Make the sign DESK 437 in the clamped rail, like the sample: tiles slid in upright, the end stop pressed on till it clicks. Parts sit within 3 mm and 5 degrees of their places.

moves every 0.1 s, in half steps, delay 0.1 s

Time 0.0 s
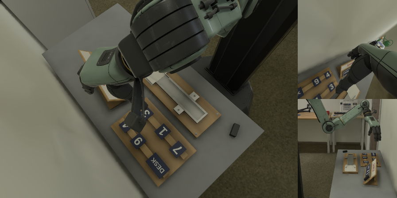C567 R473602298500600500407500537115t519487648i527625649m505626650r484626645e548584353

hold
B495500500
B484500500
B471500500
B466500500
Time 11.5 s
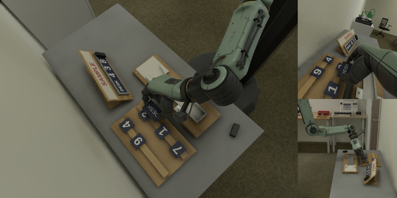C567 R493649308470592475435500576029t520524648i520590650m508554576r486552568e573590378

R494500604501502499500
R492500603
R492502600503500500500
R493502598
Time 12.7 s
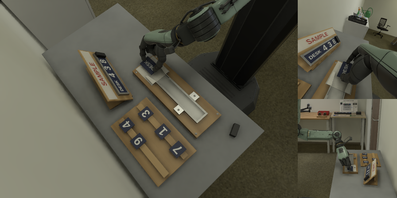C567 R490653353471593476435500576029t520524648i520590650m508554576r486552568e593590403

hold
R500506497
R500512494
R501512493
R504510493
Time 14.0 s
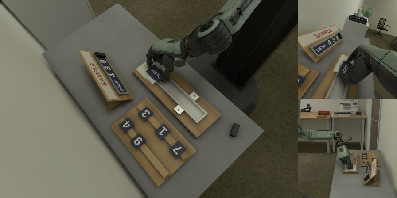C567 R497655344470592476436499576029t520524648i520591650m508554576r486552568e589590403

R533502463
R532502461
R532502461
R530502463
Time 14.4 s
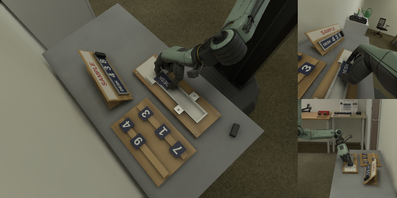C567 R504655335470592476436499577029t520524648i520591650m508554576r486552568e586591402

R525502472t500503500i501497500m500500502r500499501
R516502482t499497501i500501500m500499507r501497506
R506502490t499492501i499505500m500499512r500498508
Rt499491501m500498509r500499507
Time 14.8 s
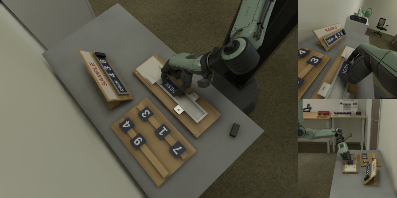C567 R509656329470592476436499576028t520525648i520591650m508553579r486550570e584591399

Rt499492500i499505500m500500506r500499506
Ri500505500
Rr500499503
R499490501t500498500r500500501
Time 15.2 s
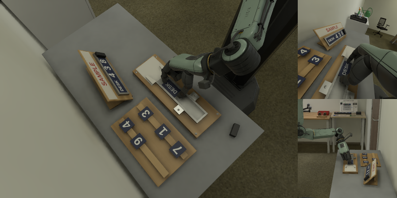C567 R510656328471593476435500576040t519516649i519597650m508552589r486548579e584591399

R497474497t500501500i500499500
R484468485t500506500i500495500
R464468471t500510500i500492500
R443480455t500511500i500490500
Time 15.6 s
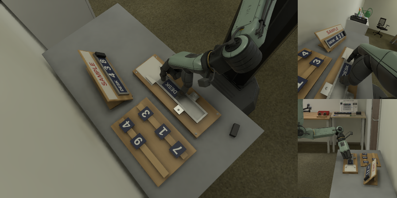C567 R508651327471593476435500576039t519516649i519596650m508553589r486548580e584591398

R427492441500500503500t500500499i500499500
R419498434t500503499i500495499m500500499r500500499
R417498434t500501500i500497500m499500500r501500500
R417498434499500501500i500495500r500500501
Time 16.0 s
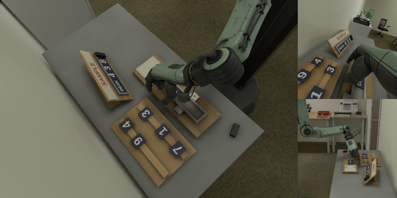C567 R493649316471592476435499576029t519523648i520589650m508553589r486548579e576590383

R418498433497500503500t500503500m500500501r500500501
R427500441i500497500m501500500r500500499
R439502451t500499500i500499500m500500501r500500499
R457508464t500499500
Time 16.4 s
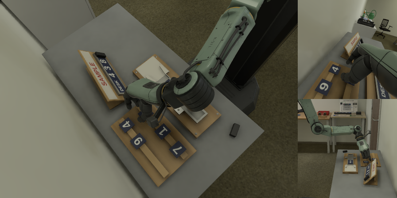C567 R476649302470592475435499576022t519527648i520585650m508552589r487548580e563586366

R473514476t500504499i500495499m500500499
R488512489t500502500i500499500m500501500r500500501
R497504497t500502500i500497500m500500499r500501500
Rt500499501i500502501m500500501r500500501
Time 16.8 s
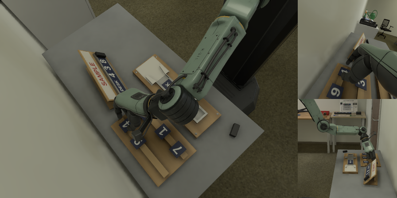C567 R469651296469592475435499576019t519529648i520582650m508552589r487548579e557582358

hold
hold
R500508500
R500518500
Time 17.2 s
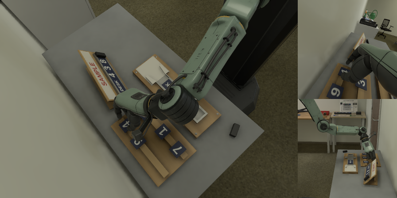C567 R469651296469592475435499576021t519528649i520584651m508552590r487548580e557582359

R500522500
R500520500t500502500i500497500
R500516500t500505500i500493500
R500510500t500506500i500493500
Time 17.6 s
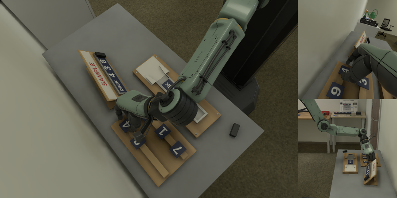C567 R469655296469592475435499576021t519528649i520584651m508552590r487548580e557581358

Rt500505500i501493500
Rt500505500i501493500
Rt500505500i501493500
R500502500t500505500i501493500
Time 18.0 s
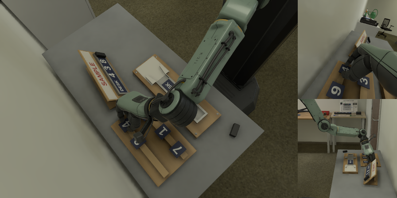C567 R469656296469592475435499576010t520535649i521575651m508552590r487548580e556581357

Rt499505500i500498500
Rt499502500i500495499
Rt500506498i501491497m500500498r500500498
Rt500511496i502486495m500499496r500500496
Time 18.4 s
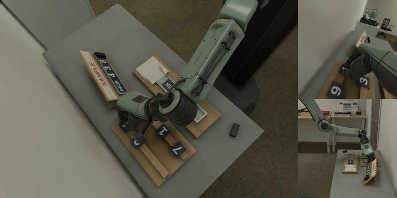C567 R469656296469592475435499576005t520538649i521572651m508552590r487548580e556581357

Rt501514496i503484495
Rt501514496m500500496r500500496
Rm500500496r500500497
R500490500m500500496r500500497
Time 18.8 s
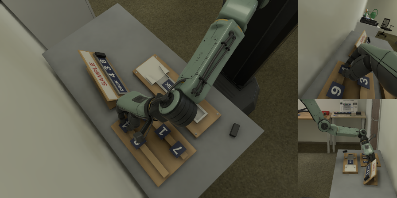C567 R468656296469592475435499576005t520537649i522571651m508552585r487548576e556581357

R500472500m500500496r500500497
R501450501t501511497i501488496m500500496r500501497
R506436505t500507498i500492497m500500496r500501497
R519438514t501508498i501491497m500501497
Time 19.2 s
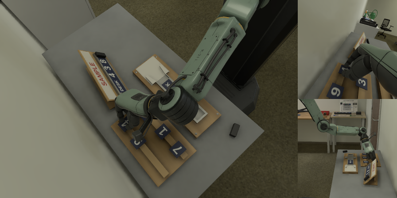C567 R469651296469592475435499576005t519537649i522570651m508552580r487549572e558582359

R536450526t501510497i502490496r500501498
R548464545t501512497i502489496m500502498r500501498
R554478566501502501500t501513497i501487496r500501498
R546500586503502500500t502515496i502486496r500502499
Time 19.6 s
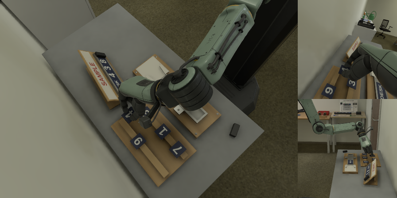C567 R476639302469592475435500576007t519536649i522570650m508553577r487550569e564586367

R533518599501502499500
R525528605501502499500i503486495
R522530605501502499500
R522530605501504499500
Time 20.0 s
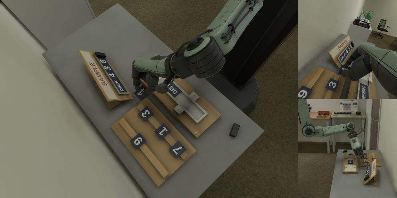C567 R483640320470592476436499577007t519536649i522570651m508554576r487552568e575591385

R522528602
R520526587
R515524567503502500500
R513526546t502513496i501487495
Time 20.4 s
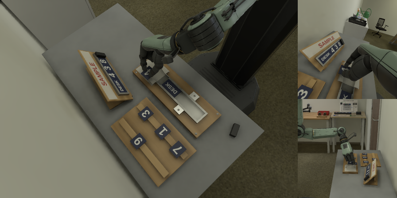C567 R489647344470592476437500578007t519536649i523570651m508554576r487552568e587591399

R507526528t501512497i500489496
R504518514t501508498i500492498
Ri501493498m500499501r500499501
Rm500499502
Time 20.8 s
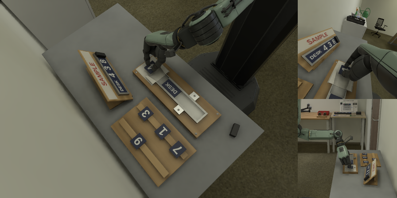C567 R491652352470593478438499578007t519536649i521570651m508554576r487552568e591590402

Rr500499501
hold
R500506497500502500500
R498512496500504500500
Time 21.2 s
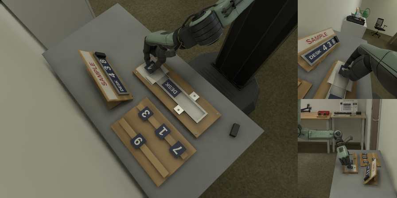C567 R491652352470593478438499579006t519536649i522570651m508553578r487551569e591590402

R500512494
R504512493
R508508491
R511502488
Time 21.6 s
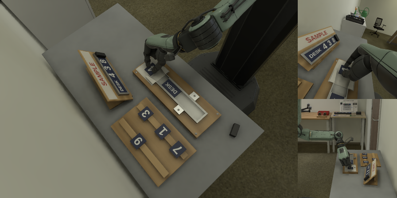C567 R491655351470593478440499580006t519536649i522570651m508553578r487551569e590590401

R517502481m500500501r500500501
R522502472t501509498i501491497
R529502464t501510498i501489497m500500499r500500499
R534502461t501511497i501488496
